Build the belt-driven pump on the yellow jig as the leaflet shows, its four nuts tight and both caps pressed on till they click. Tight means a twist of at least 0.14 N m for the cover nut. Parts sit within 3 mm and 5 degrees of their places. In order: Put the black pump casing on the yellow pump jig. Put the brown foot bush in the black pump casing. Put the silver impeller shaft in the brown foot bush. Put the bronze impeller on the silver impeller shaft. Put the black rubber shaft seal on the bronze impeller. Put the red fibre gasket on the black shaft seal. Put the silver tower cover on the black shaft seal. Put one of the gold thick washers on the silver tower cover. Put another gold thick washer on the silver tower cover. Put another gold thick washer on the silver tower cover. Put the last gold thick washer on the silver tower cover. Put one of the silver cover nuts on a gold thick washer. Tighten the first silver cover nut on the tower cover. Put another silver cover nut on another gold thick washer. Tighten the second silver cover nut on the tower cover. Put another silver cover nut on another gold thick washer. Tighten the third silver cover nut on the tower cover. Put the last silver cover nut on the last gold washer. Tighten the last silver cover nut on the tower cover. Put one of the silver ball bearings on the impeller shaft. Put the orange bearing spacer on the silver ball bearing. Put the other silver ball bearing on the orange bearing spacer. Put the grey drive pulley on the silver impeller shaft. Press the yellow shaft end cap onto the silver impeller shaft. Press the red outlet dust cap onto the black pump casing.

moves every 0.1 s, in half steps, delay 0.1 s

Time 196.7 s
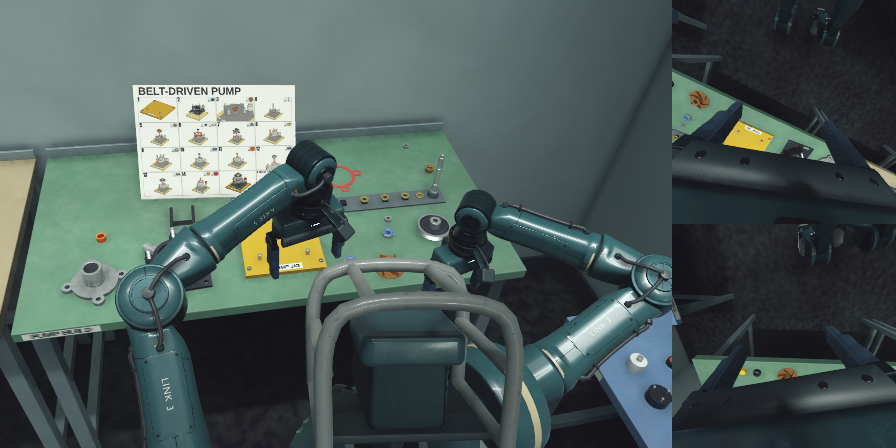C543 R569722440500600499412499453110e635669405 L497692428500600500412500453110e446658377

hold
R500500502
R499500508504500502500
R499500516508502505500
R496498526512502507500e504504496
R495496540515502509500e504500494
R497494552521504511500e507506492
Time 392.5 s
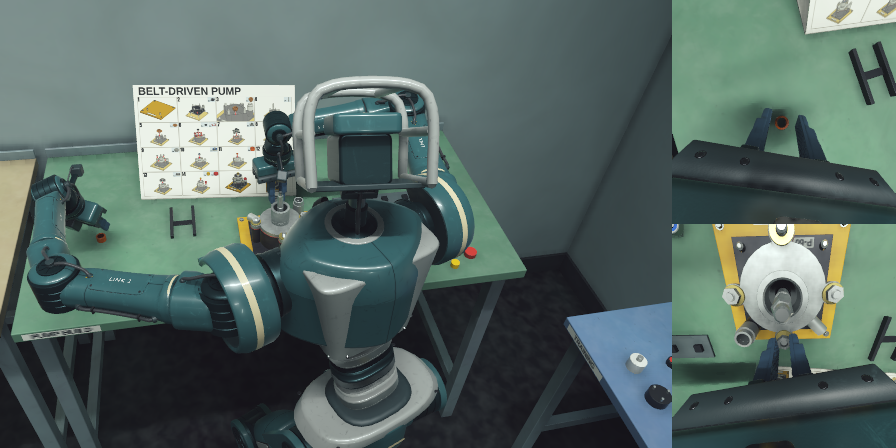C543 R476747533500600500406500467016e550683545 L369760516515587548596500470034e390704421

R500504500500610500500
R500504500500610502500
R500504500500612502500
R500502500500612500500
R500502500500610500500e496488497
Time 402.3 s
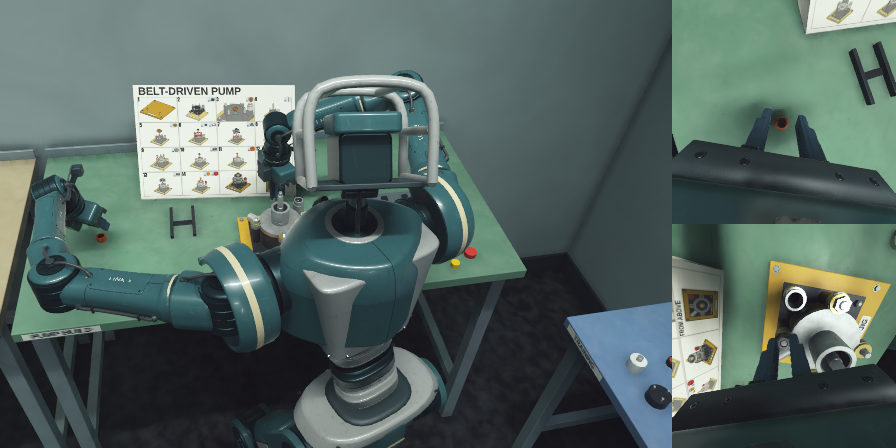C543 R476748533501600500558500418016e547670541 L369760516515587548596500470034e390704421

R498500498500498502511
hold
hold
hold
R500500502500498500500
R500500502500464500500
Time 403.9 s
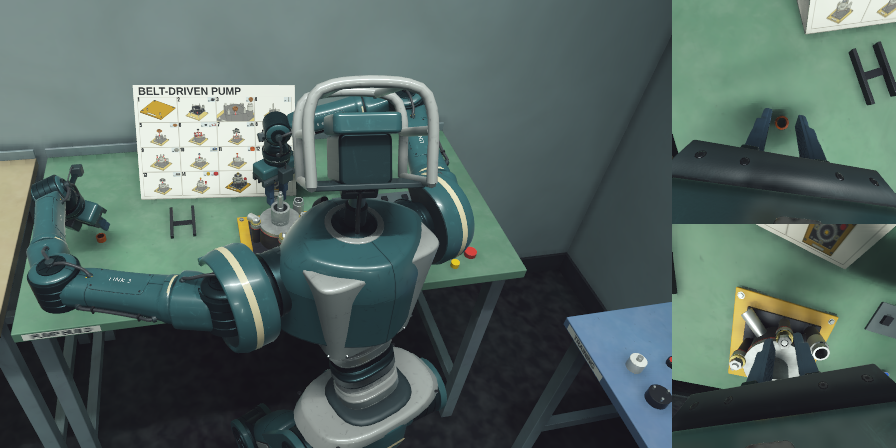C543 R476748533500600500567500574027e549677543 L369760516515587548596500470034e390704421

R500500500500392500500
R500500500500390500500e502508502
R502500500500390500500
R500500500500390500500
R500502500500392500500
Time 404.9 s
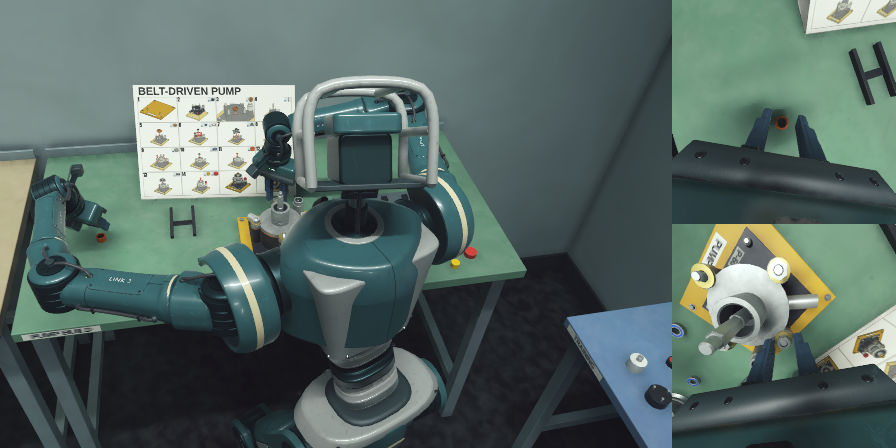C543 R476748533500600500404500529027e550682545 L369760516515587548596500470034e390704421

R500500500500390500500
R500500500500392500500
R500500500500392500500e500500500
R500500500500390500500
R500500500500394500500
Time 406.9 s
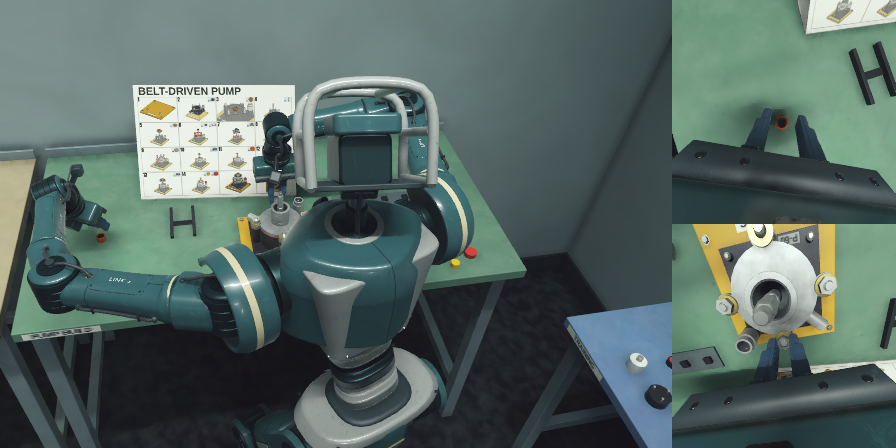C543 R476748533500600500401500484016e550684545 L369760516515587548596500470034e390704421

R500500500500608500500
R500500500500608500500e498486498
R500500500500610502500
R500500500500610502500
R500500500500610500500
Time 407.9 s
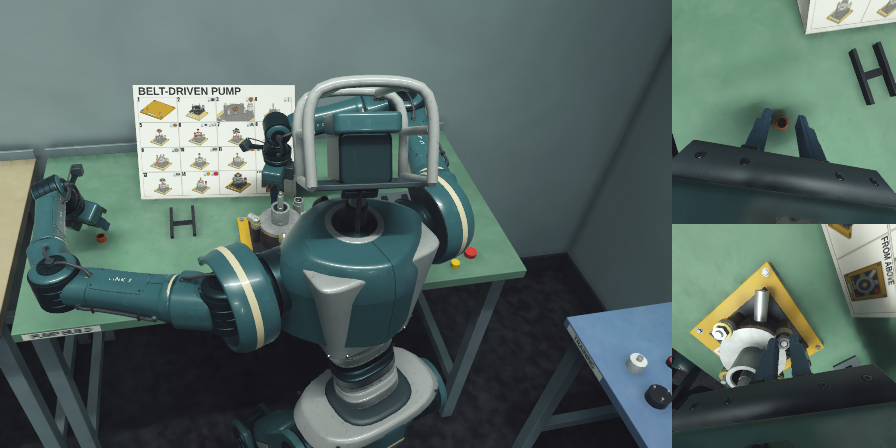C543 R476748533500600500527500596016e549679544 L369760516515587548596500470034e390704421

R500500500500610500500
R500500498500608500500
R500500498500608500500
R500500498500608500500
R498500498500610500500e497484495
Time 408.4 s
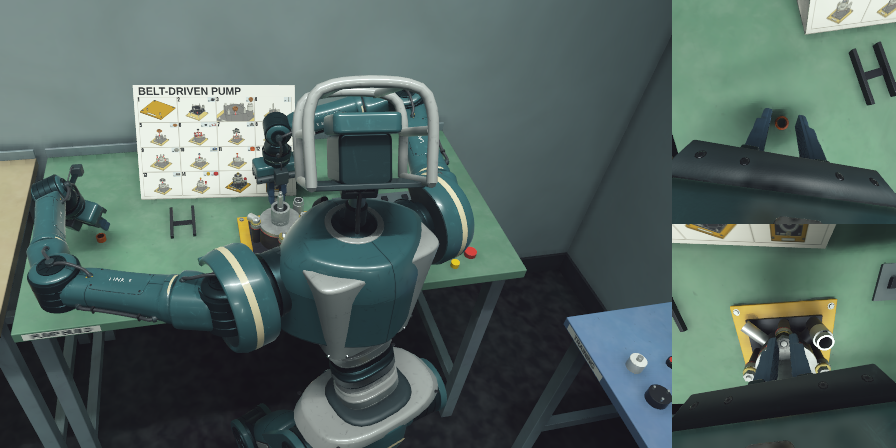C543 R476748533500600500593500538016e549676543 L369760516515587548596500470034e390704421

R498500498500610500500
R498500498500610502500
R498498498500608502500
R498498498500606502500e495482493
R498498498500572500500
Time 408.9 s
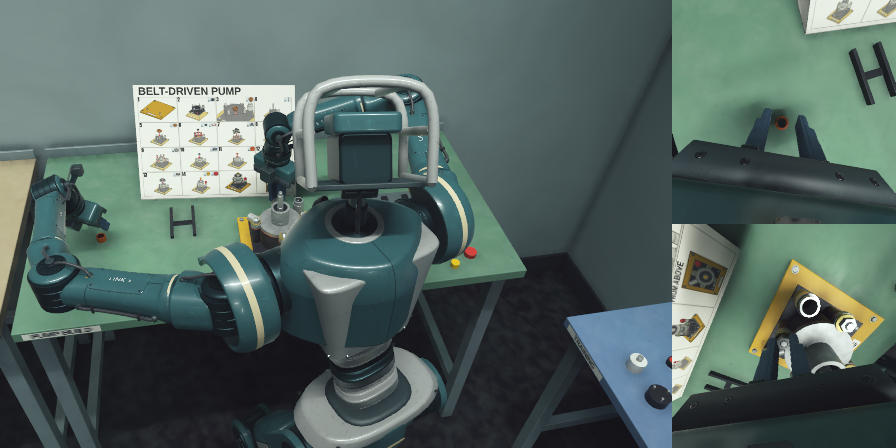C543 R476748533500600500575500434016e548672542 L369760516515587548596500470034e390704421

R498498498500530500500
hold
hold
R498498498500498502511
hold
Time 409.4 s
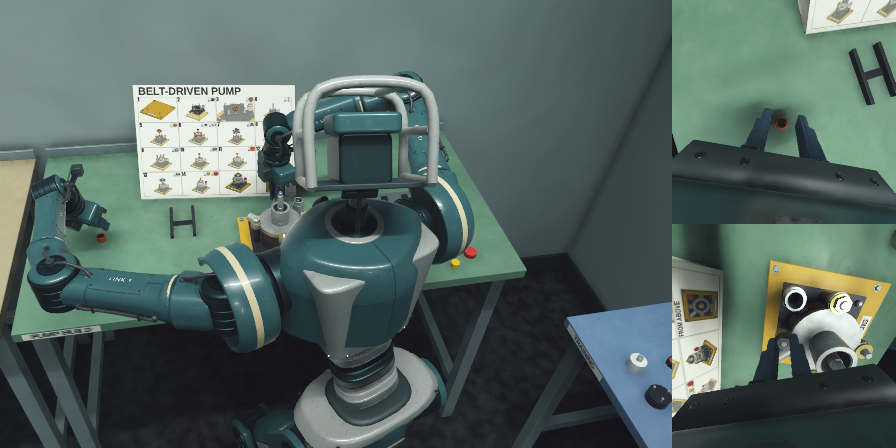C543 R476748533501600500558500418016e547670541 L369760516515587548596500470034e390704421

hold
R500500502500500500500
R500500502500498500500
R500500500500464500500
R500500500500420500500
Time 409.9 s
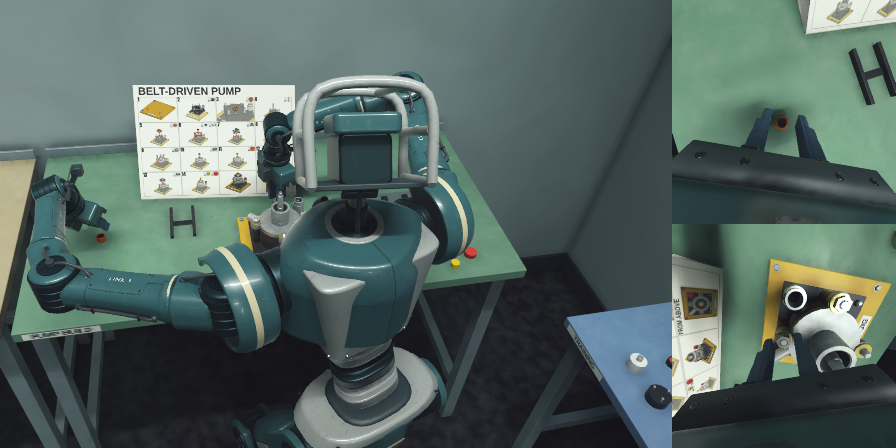C543 R476748533500600500559500419027e548670541 L369760516515587548596500470034e390704421

R502502500500398498500
R500502500500392498500
R500500502500392500500e502508502
R500500502500392500500
R500500500500392500500
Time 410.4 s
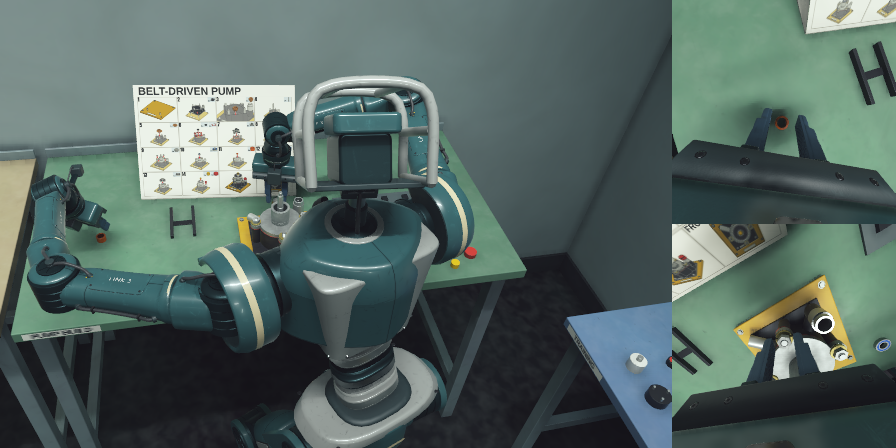C543 R476748533500600500600500503027e548674543 L369760516515587548596500470034e390704421

R500500498500390500500
R500500500500390500500
R500500500500390500500
R500500500500392500500
R502500500500392500500e502508502
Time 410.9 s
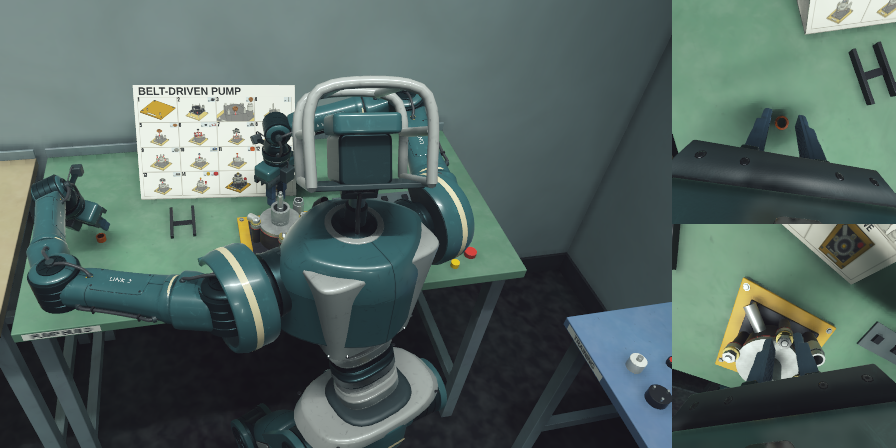C543 R476748533500600500551500586027e549678544 L369760516515587548596500470034e390704421

R500500500500390500500
R500500500500390500500
R500502500500392500500
R500502500500390500500
R500500500500390500500e500502500
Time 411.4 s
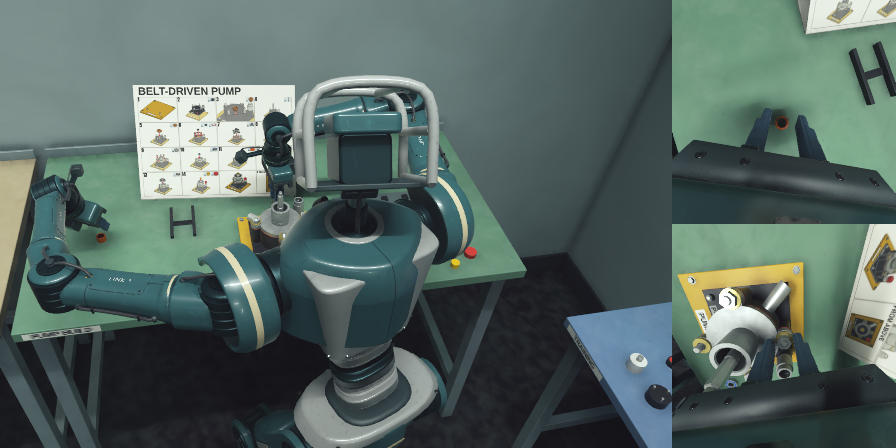C543 R476748533500600500464500593027e550681544 L369760516515587548596500470034e390704421

R500498500500392500500
R500500500500392500500
R500500500500390500500
R500502500500390500500
R500500500500392500500
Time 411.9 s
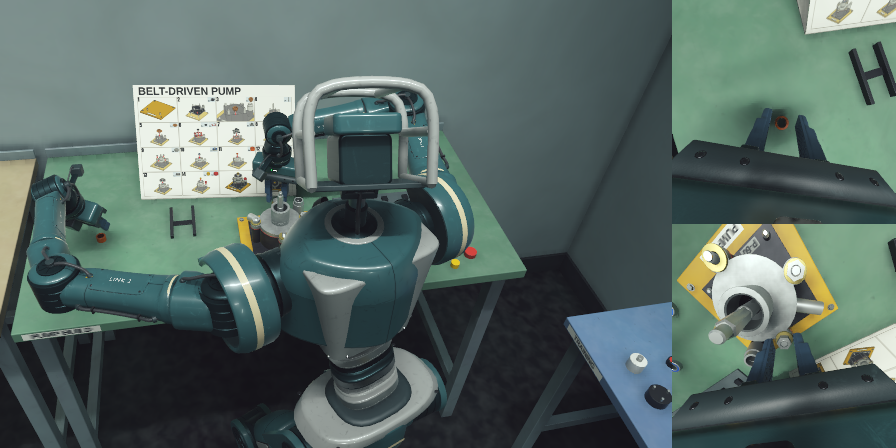C543 R476748533500600500400500509027e550683545 L369760516515587548596500470034e390704421

R500500500500390500500e500500500
R500500500500390500500
R500500500502392500500
R502500500500394498500
R500500500500426498500
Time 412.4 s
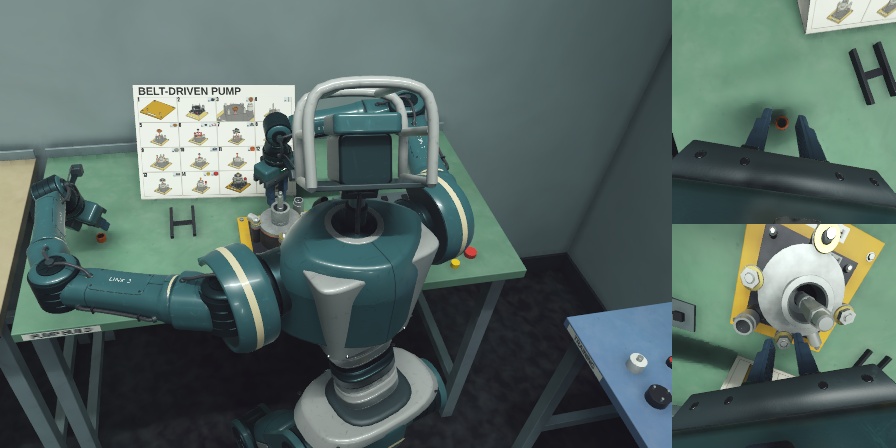C543 R476748533500600500431500427027e550685545 L369760516515587548596500470034e390704421

R498500500500470500500
R500500500
R500500500500500500481
hold
R500500500
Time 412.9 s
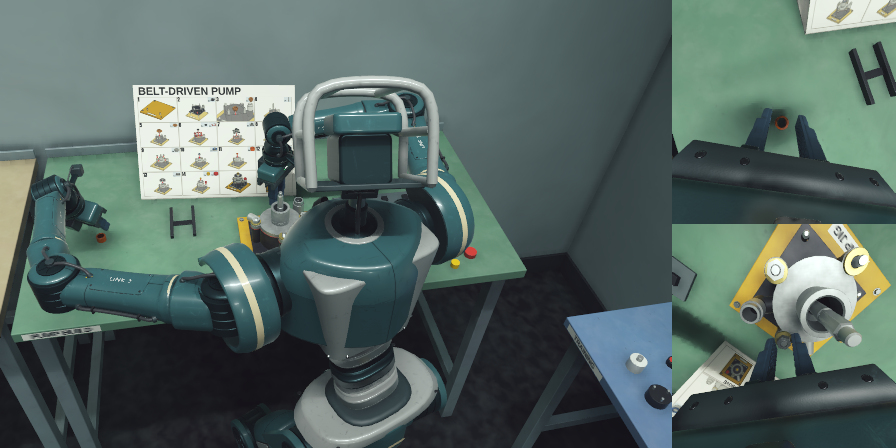C543 R476748533500600500459500409022e550686545 L369760516515587548596500470034e390704421

hold
R500500500500504500500
R500500500500536500500
R500500500500578500500
R500500500500602500500
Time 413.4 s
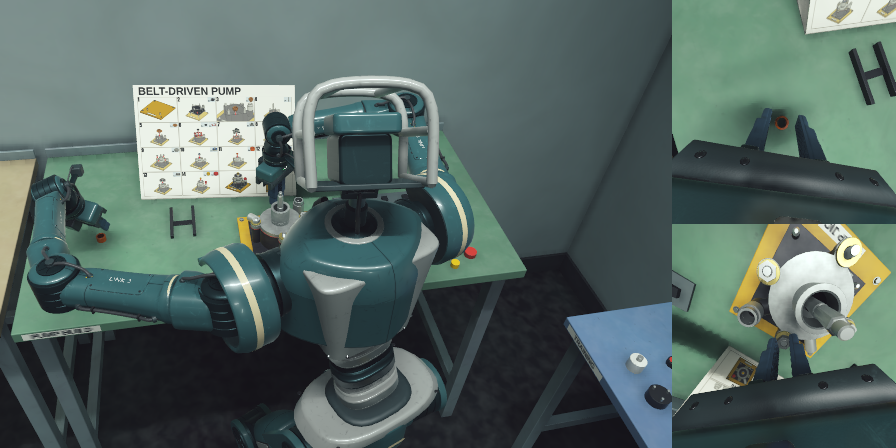C543 R476748533500600500443500418016e550685545 L369760516515587548596500470034e390704421

R500500500500608500500e498486498
R500500500500610500500
R500500500500610500500
R500500500500610500500
R500500500502608500500
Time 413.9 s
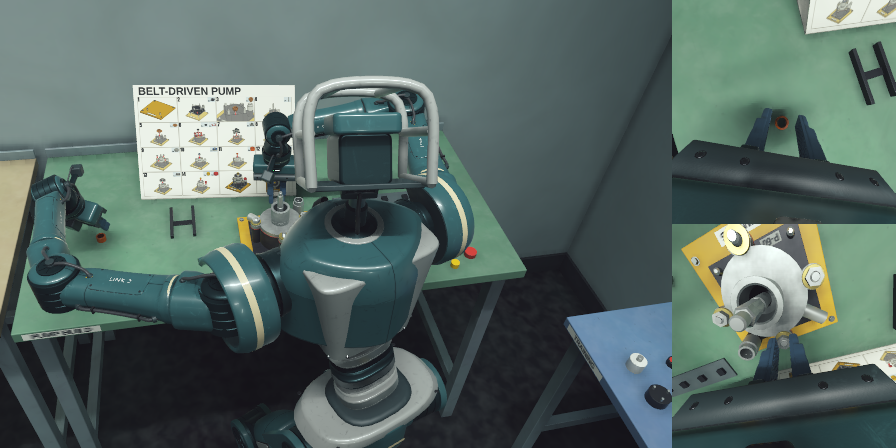C543 R476748533500600500400500504016e550683545 L369760516515587548596500470034e390704421

R500500500502608500500
R500500500500608502500e500488498
R500500500500610502500
R500500500500610500500
R500500500500610500500
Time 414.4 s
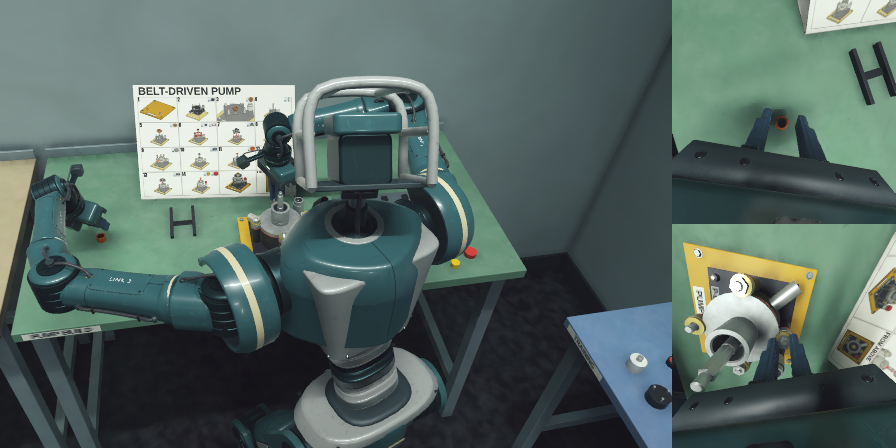C543 R476748533500600500441500581016e550681545 L369760516515587548596500470034e390704421

R500500500500610500500
R500500500500608500500e496488497
R500500500500608500500
R500500500500610500500
R500500500500610500500e497484495
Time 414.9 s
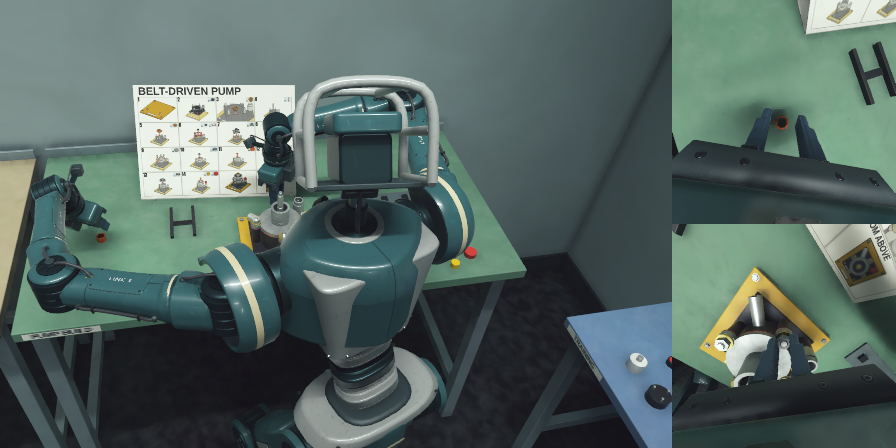C543 R476749533500600500537500593016e549679544 L369760516515587548596500470034e390704421

R500500500500608500500
R498500500500608500500
R498500500500608500500
R498500500500610500500
R498500500500610500500
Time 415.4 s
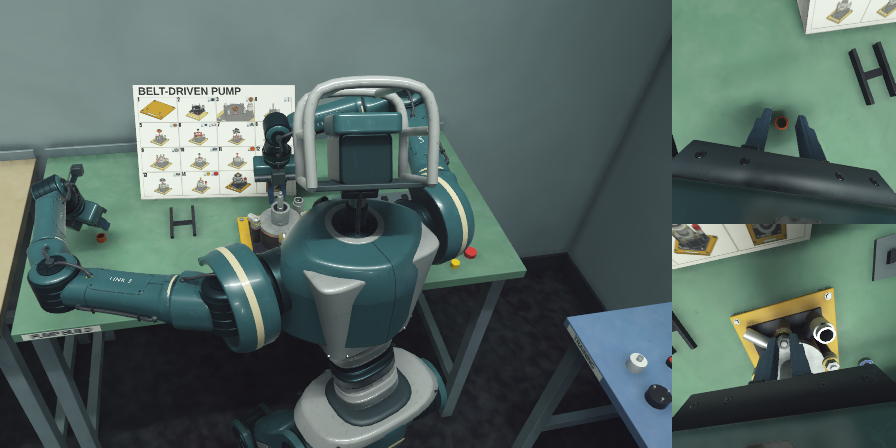C543 R476749533500600500600500508016e549676543 L369760516515587548596500470034e390704421

R498500500500608500500e497480493
R498500500500608500500
R498500500500606500500
R498500500500572502500
R498500500500530500500
